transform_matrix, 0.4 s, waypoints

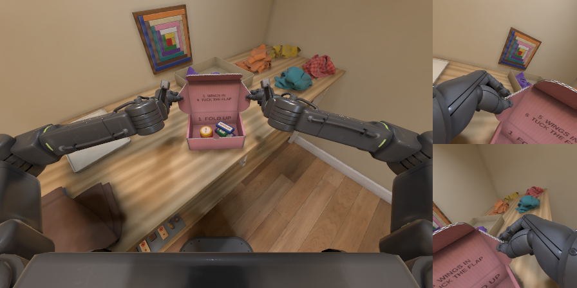R 580 -119 977, 62 63 -47, 72 -70 0, 0, tips 14 31 105, 21 43 106, 5 41 105, -9 36 47, -18 35 43. L 571 132 978, 66 -59 -47, -66 -75 0, 0, tips 14 -32 104, 20 -43 106, 4 -42 103, -8 -36 47, -18 -35 43. Base. Head 0 52. Camera 129 0 1279, 61 0 -79, 0 -100 0
right matrix: 0.327 0.715 0.618 0.580 0.335 -0.699 0.632 -0.119 0.884 0.000 -0.468 0.977; gripper: 0.000; thumb: 0.014 0.031 0.105; index: 0.021 0.043 0.106; middle: 0.005 0.041 0.105; ring: -0.009 0.036 0.047; little: -0.018 0.035 0.043
left matrix: 0.350 -0.663 0.662 0.571 -0.309 -0.749 -0.586 0.132 0.884 0.001 -0.467 0.978; gripper: 0.000; thumb: 0.014 -0.032 0.104; index: 0.020 -0.043 0.106; middle: 0.004 -0.042 0.103; ring: -0.008 -0.036 0.047; little: -0.018 -0.035 0.043
base: 0.000 0.000 0.000
head: 0.001 0.909

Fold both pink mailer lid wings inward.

right matrix: 0.292 0.793 0.534 0.567 0.378 -0.609 0.698 -0.104 0.879 -0.002 -0.478 0.976; gripper: 0.003; thumb: 0.014 0.028 0.104; index: 0.021 0.046 0.105; middle: 0.004 0.045 0.105; ring: -0.009 0.035 0.047
left matrix: 0.312 -0.745 0.589 0.560 -0.347 -0.667 -0.660 0.116 0.884 0.001 -0.467 0.977; gripper: 0.003; thumb: 0.014 -0.030 0.105; index: 0.020 -0.046 0.106; middle: 0.001 -0.045 0.104; ring: -0.008 -0.035 0.047; little: -0.018 -0.034 0.044
